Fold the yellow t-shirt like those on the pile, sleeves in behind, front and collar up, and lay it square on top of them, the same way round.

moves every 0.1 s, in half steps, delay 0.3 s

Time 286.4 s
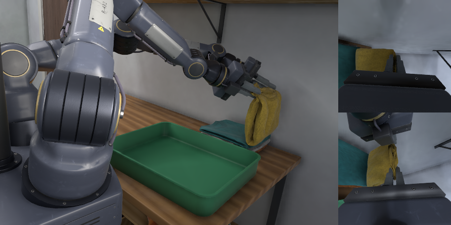C518 R572544453591535522542418460007e456481418 L594544474589540478532410469007e464510478

R481520514502506506500 L479518518501504504500
R480524517503504508500 L477520520502504506500
R480524520503504508500 L476522521503504508500
R480526520503504508500 L475524524503504508500
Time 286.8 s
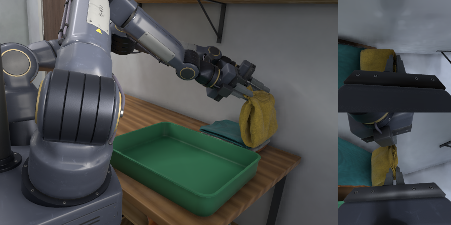C518 R568547457590539520544421458007e456480418 L590548478588542477534412468007e461511481

R480526520503504508500 L475524524503504508500
R480528520502504509500 L474526522502506506500
R480528520503504510500 L474524522502506506500
R480528520504504509500 L473526520503506508500
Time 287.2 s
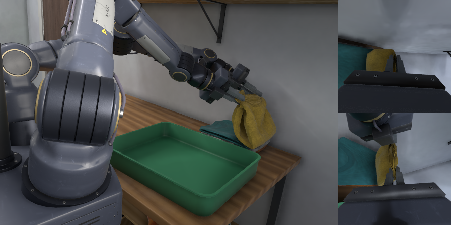C518 R564553462588543519547424454007e459480418 L586554483585547476537414464008e459511484

R478528521504504509500 L477526522503504508500
R477528522503504508500 L478528521503502508500
R478528521503502508500 L480528520503502508500
R479526518504502509500 L479528518504502505500
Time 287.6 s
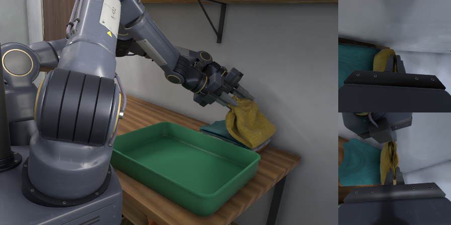C518 R559559467586549518550429451007e463480419 L580559488582552475540417461008e457513487

R480524517504502509500 L479526518504502505500
R482524516503502508500 L482526516505502506500
R482524516505502506500 L484524515505502506500
R485522514505502506500 L485522514504502505500
